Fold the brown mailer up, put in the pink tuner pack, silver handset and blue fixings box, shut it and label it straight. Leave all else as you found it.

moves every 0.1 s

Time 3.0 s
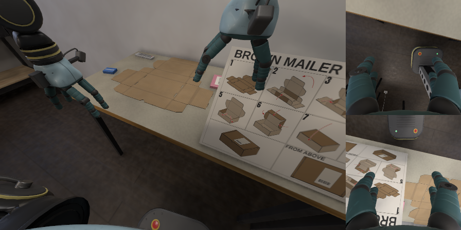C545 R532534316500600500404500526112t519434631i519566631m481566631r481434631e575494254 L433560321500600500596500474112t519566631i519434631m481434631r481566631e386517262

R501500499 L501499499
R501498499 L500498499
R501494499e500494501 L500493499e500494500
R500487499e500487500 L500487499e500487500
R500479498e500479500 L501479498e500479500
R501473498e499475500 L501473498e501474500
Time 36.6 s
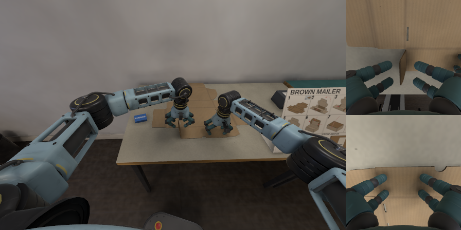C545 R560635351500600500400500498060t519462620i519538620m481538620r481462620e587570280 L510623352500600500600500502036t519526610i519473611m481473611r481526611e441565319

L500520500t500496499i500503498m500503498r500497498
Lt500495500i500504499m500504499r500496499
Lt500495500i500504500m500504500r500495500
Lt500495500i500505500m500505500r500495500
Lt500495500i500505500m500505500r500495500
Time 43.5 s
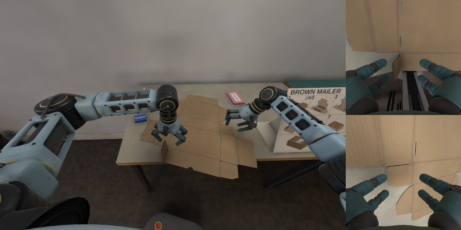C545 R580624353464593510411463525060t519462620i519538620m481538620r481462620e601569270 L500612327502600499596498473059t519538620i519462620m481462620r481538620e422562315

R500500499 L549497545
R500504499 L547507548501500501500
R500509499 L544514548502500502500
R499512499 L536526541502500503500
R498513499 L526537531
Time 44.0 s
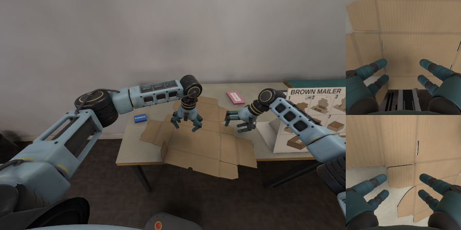C545 R580627353464593510411463525060t519462620i519538620m481538620r481462620e600570270 L518617345500600498596500473059t519538620i519462620m481462620r481538620e445562319

R498512499 L515546518
R497512499 L505549508
R497511499 L500544502
R497511499 L498536500502500500500
L499522499
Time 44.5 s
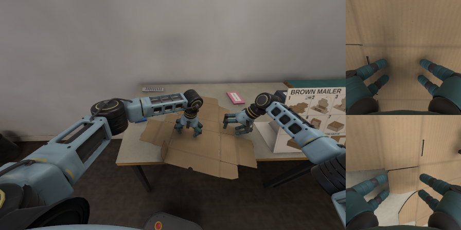C545 R579632353464593510411463525059t519462620i519538620m481538620r481462620e599572271 L521635349499600499596500473059t519538620i519462620m481462620r481538620e452569317

L499511499
R498503499
Lt500501500
Lr500501501
Lm500500501
R496502500 Lt500502501i500500501
R491502501r500499501
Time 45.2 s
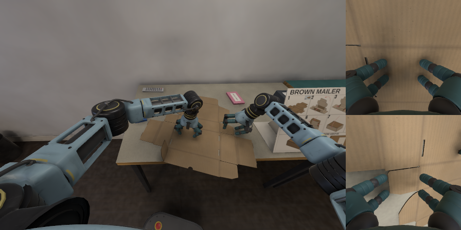C545 R579632354465593510410463525059t519462620i519538620m481538620r481462620e598572272 L521635350500600500596500473059t519537619i519462620m481462619r481538619e453570318

R489502502t500499501
hold
R495502501 Lr500501502
R497500500
R497498500
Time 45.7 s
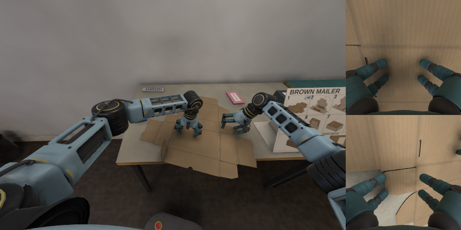C545 R577632354465593510410464525061t519460620i519538620m481538620r481460620e598572273 L521635350500600500596500473059t519538620i519462620m481462620r481537620e453570318

R497495500t500502500 Lt500502501m500500501r500502502
R497492500t500502500r500502500
R498489500 Lt500502501
R496485501501500502500t500502500r500502500
R495481501501500504500
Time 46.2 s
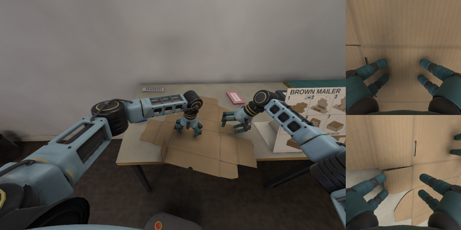C545 R576628354464593510411462525061t519461621i519538620m481538620r481460621e598572272 L521635349500600500596500473059t519538620i519462620m481462620r481538620e453570317

R492476502502500507500t500503500r500503500 Lm500499501
R488473503502500510500r500503499 Lr500502501
R483471504503500513500r500504499 Lt500503500
R477471506504500516500t500504499
R469475508505500517500 Lr500503501
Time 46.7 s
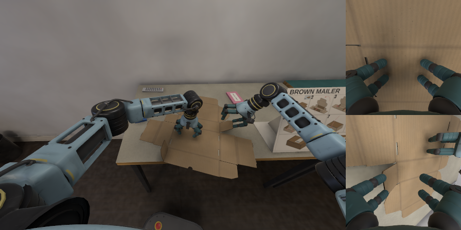C545 R571616356450585514418448523060t519462620i519538620m481538620r481462620e600570272 L521635350500600500596500473061t519539620i519462620m481462620r481537620e452570318

R462482510505500517500e494504503
R458493511504500515500r500502500
R459507511503500512500t500500501
R463517510502500509500t500498502r500497501 Lt500500501
R468524508502500507500t500495502r500494502 Lr500503501
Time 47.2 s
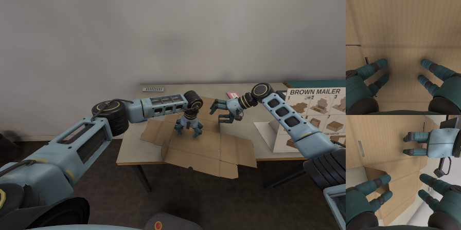C545 R557613360437575518427434520052t519470618i519538620m481538620r481470618e596572274 L522635350500600500596500473061t519540620i519462620m481462620r481538620e453570318

R474528507502500507500t500492502r500491502 Lt500499500r500503501
R477528506502500507500t500491502r500492502
R483522504502501505500t500494501r500497500 Lt500498500i500499500
R490514502501501503500
R498500500499501494500 Lt500498500
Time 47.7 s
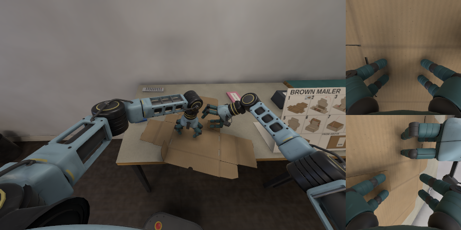C545 R548623362431570520433428519062t519460621i519538620m481538620r481461620e590578275 L521635349500600500596500473061t519540620i519462620m481462620r481538620e453570317

R505485498495500481500 Lr500504501
R517474495492500470500t500500499 Lt500497500
R534470490491500465500t500501499
R547471483492500470500e516465502
R551474473494500478500t500502500e529475488
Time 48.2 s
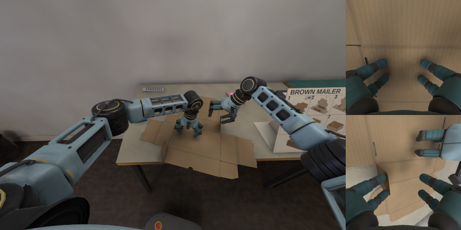C545 R559614358463592511411462525061t519461620i519538620m481538620r481461620e593567277 L522635349500600500596500473060t519539620i519462620m481462620r481538620e453570317

R542482460496500488500e541488473 Lt500497500
R527493446498500496500e548501460
R513502436499500501500e549508450
R504508430499500504500e545509445 Lr500505501
R500510429500499504500
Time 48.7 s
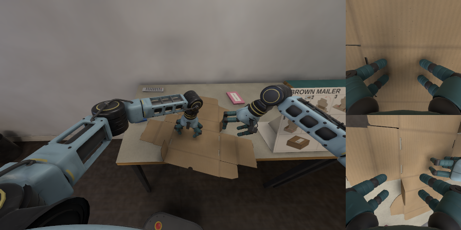C545 R568612335468594511410466526060t519462620i519538620m481538620r481461620e612566261 L521635349500600500596500473059t519537620i519462620m481462620r481537620e453570317

R499511429500499504500 Lr500505502
R499514430501499508500 Lt500499501
R498520431502499514500
R497527436503499519500
R497533443504499523500 Lr500506501
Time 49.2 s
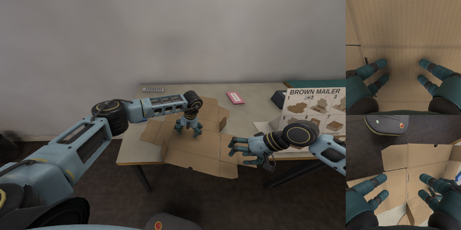C545 R567620307453587514416451523060t519462620i519538620m481538620r481461620e624567233 L521635350500600500596500473059t519537620i519462620m481462620r481537620e453570318

R498537457505499524500 Lt500501500
R500540475505500523500
R502535490504500518500
R502523498503501511500
hold
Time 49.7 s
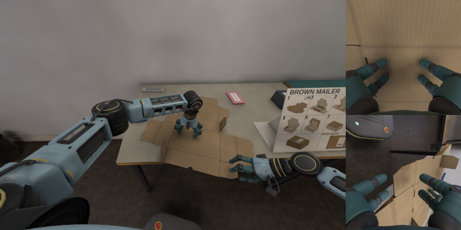C545 R566633299432571519431430519060t519462620i519538620m481538620r481461620e625567220 L521635350500600500596500473059t519537620i519462620m481462620r481538620e453570318

Li500501500
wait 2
Lt500501500r500504501
hold
R500500501
R500500502
hold
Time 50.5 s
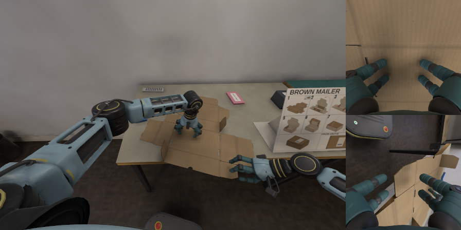C545 R567634299432570520432429519060t519462620i519538620m481538620r481461620e625567220 L521635350500600500596500473059t519538620i519462620m481462620r481539620e453570318

Lm500498501
Lt500502501
Lr500503502
hold
R493500501
R482500504
R477495506
R481486505
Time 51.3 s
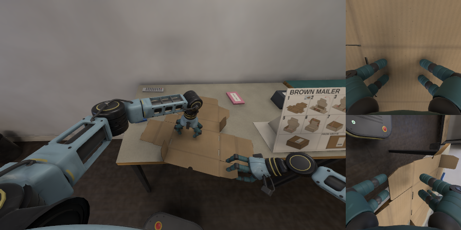C545 R563634300432570520432429519060t519462620i519538620m481538620r481461620e625569222 L521635350500600500596500473059t519538620i519462620m481462620r481538620e453570318

R486476503
R489468503
R485465504500500499500e502491505 Lr500503501
R480466505r500501500e500493512 Lt500502500
R473470507499500498500
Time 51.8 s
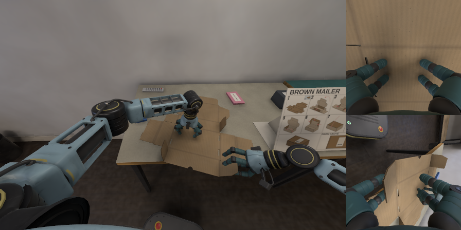C545 R557621302433571520431430519060t519462620i519538620m481538620r481461620e625566224 L521635350500600500596500473059t519538620i519462620m481462620r481538620e453570318

R467476509499500498500
R462484511499499497500t500501499
R459493512499499497500
R460502512500500499500 Lr500502501
R464512511501500502500 Li500500501
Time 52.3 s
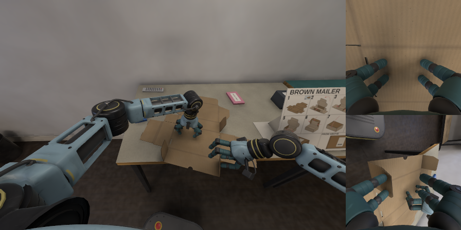C545 R542615307435574518429433520059t519462620i519538620m481538620r481461620e623570235 L521635350500600500596500473060t519539620i519462620m481462620r481538620e453570318

R470519508501501504500
R476524506501500505500 Lm500498502
R483522504501500505500
R490514502501500503500
R498501500499500495500 Lt500500501m500498501
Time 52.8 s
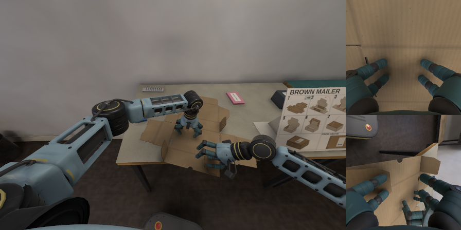C545 R532624309431570519433428519059t519462619i519538620m481538620r481462620e619577241 L521635350499600500596501473060t519539620i519462620m481462620r481538620e453570318

R503487499496500483500
R513477497493500473500t500500501
R525471495492501469500
R539473492493501471500
R548478492493500474500e506474504 Li500500499
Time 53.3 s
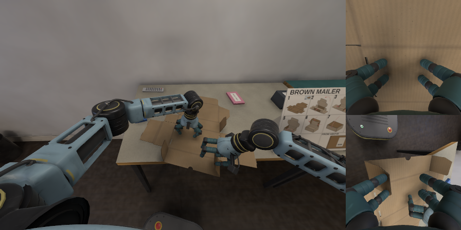C545 R540616307457589513414455524059t519462620i519538620m481538620r481462620e619570248 L522635350500600500596500473060t519539620i519462621m481462620r481538620e453570318

R552485498495500482500e508479494
R552489510497500491500e510483487 Lt500499500
R552495519499500499500
R553502524500500503500
R554509525501500504500
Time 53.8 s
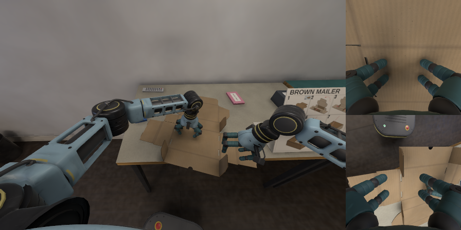C545 R562612311468594509409467526059t519462620i519538620m481538620r481462620e622564243 L521635350500600500596500473060t519538620i519462620m481462620r481538620e453570318

R553512526501500505500
R554517524
R554526519501500502500
R550533513
R541536509
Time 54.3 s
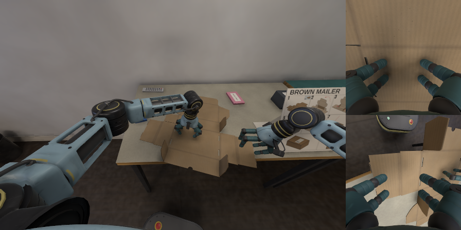C545 R585620320463592510411462525059t519462620i519538620m481538620r481462620e622566240 L521635350500600500596500473060t519538620i519462620m481461620r481538620e453570318

R528534507
R513533504
R500526503 Lm500499501
R491516502
R488506503
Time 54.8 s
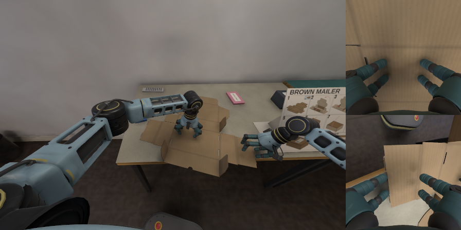C545 R591632322464593510411462525059t519462620i519538620m481538620r481462620e621569242 L521635350500600500596500473060t519538620i519462620m481461620r481538620e453570318

hold
R493502501 Lm500500501
R495500501
R496498501
R496495501r500501501
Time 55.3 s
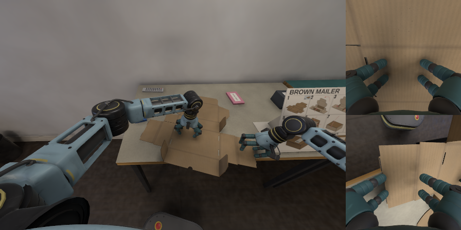C545 R589632322465593510410463525061t519461620i519538620m481538620r481461620e621570243 L521635350500600500596500473060t519538620i519462620m481461620r481538620e453570318

R496493500 Lr500503502
R497490500
R496486500501500501500
R494482501501500503500t500503499
R491476502502500506500r500503500e503491498 Lm500501500
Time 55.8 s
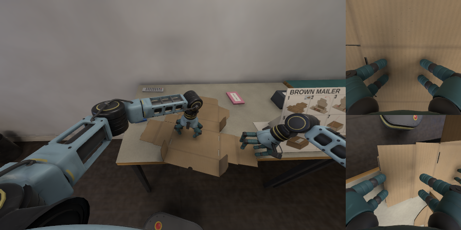C545 R589628322464593511411462525062t519460620i519538620m481538620r481460621e621568242 L521635350500600500596500473060t519538620i519462620m481461620r481538620e453570318

R487471503502500510500e503491497 Lr500504501
R480468505503500514500t500504499r500504499e502495498
R473467507504500517500t500505499r500505499
R466471509505500520500
R461478510506500522500
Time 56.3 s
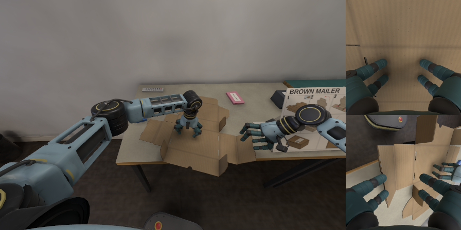C545 R582614325448584515419446523059t519462619i519538620m481538620r481462619e622566241 L521635350500600500596500473059t519538620i519462620m481461620r481538620e452570318

R470487508505500519500
R490494502t500501501r500501501
R511495496501500504500t500499501r500499501 Li500500501m500501501
R526492492500500498500t500497501r500498501
R525493493499500496500r500497500
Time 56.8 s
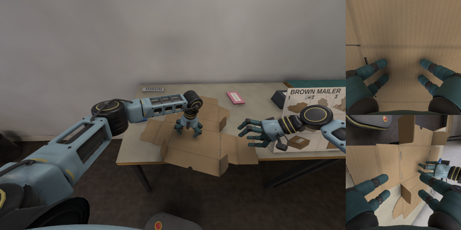C545 R579610325436575518428434521057t519464620i519538620m481538620r481464620e622567239 L521635350500600500596500473059t519538620i519462620m481462620r481538620e453570318

R516495496t500498500 Li500499501
hold
R501499500
hold
Lr500504502
R500501499500500501500t500497505i500504508m500504508r500496508 Lm500502501
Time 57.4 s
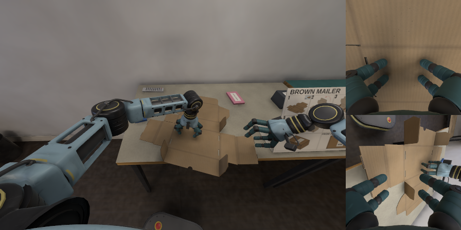C545 R583609324438577518426436521059t519462620i519538620m481538620r481462620e623566238 L521635350500600500596500473059t519538620i519462620m481462620r481538620e453570318

R508504497502500506500t500493510i500509511m500509511r500491511
R518507495503500511500
R526509493504500515500t500495506
R529510492505500517500m500501502
R525514493505500517500 Li500498500
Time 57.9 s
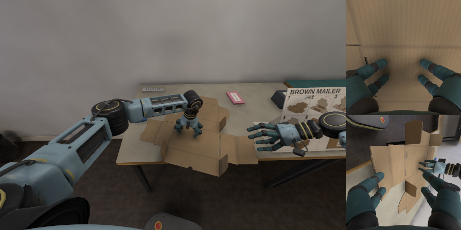C545 R590611322427565521437424518077t519454631i519547631m481547631r481453630e623568235 L521635350500600500596500473059t519538620i519462620m481462620r481538620e453570318

R520518494505500517500
R513524496504500516500e494514507
R505527498504500514500e492517509 Lt500500499
R488522503503500511500e492515509 Li500500501r500504501
R471512508502500508500 Li500501500
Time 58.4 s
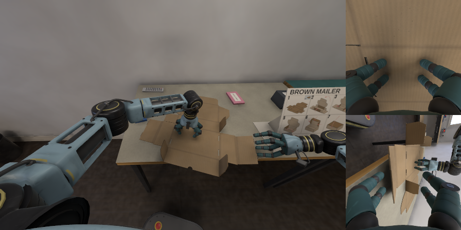C545 R595620320414546524456411512077t519453631i519547631m481547631r481453631e621575236 L521635350500600500596500473060t519538620i519461620m481462620r481538620e453570318

R459496511
R455482512 Lt500500501
R458466511
R460456510
R458454511
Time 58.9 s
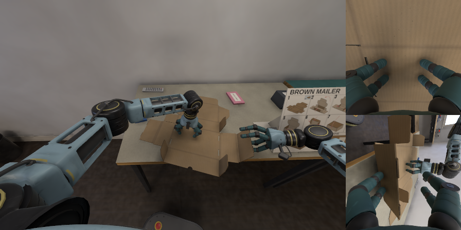C545 R578613325413543524459410512078t519452631i519547631m481547631r481452631e621575237 L521635350499600500596501473060t519538620i519462620m481462620r481538620e453570318

R452458512e500492509 Li500501500
R446469514r500501501e497495514
R441481516e493500520
R439495516e489506524
R441505516
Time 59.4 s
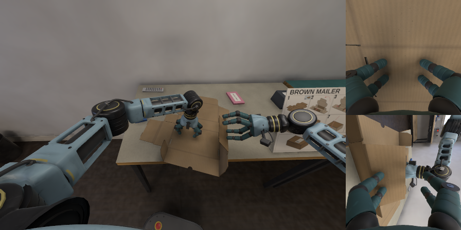C545 R556600332413543524459410512077t519453631i519547631m481547631r481454631e619573243 L521635350500600500596500473059t519538620i519462620m481462620r481538620e453570318

R458508511r500499500
R480502505500501499500 Lr500503502
R507483497498501490500
R525464493495500480500r500499499 Lt500501500
R531453492492499469500
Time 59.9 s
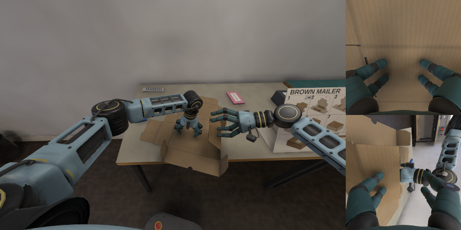C545 R550598333417551524451414514077t519453631i519547631m481547631r481453631e618571247 L521635350500600500596500473059t519538620i519462620m481462620r481538620e453570318

R528455494490499463500 L499504499
R516465499491498460500 L499492500
R504476503493493462500e481461539 L498478500
R494490504499482469500 L497464501t500499500r500502501
R489500502504471477500 L494458501501500499500m500499499r500498499
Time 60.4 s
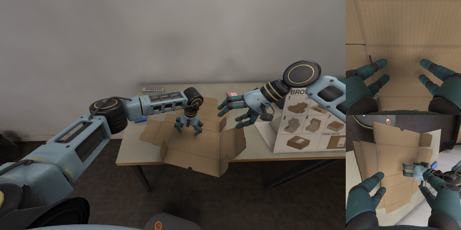C545 R557585332449585513417448518077t519453631i519547631m481547631r481453631e615554258 L521632349499600500596501473060t519539620i519462620m481463621r481541622e451567317

R487508500507462483500 L487461505499500496500
R487511500507459486500 L479465511498500493500
R486513501507458487500 L472469515497501491500m500499500r500499499
R485512501507459487500e479496522 L470471516497501491500
R486512500508459487500e480495519 L470473517497500491500
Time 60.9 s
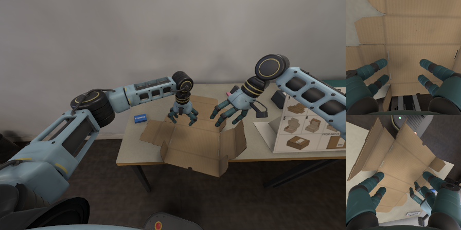C545 R552590332470595498413472460077t519453631i519547631m481547631r481453631e606553269 L513615354509600498596491472059t519538620i519462620m481462620r481538620e441562319

R487512499508459487500e481495517 L471477518497500491500
R487512499507458487500e481496515 L473489523497500490500
R487512499507458487500 L474502528497500490500
R487513499507459487500 L475513532497500490500
R486515500507461488500 L477516533498500490500
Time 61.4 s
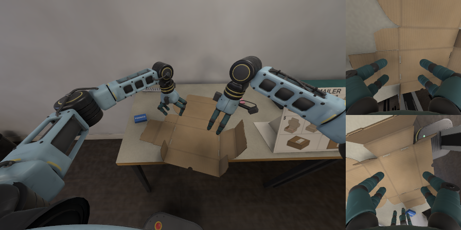C545 R547595333492600496449492414077t519453631i519547631m481547631r481453631e599550275 L502611364523597493593476473059t519538620i519462620m481462620r481538620e432562318

R482529501506472491500 L480520530498500490500
R478545503503484495500 L483524526499499491500
R479559504e483523509 L488531521499499493500
R484565503 L494535515
R491564501 L499534509500500497500
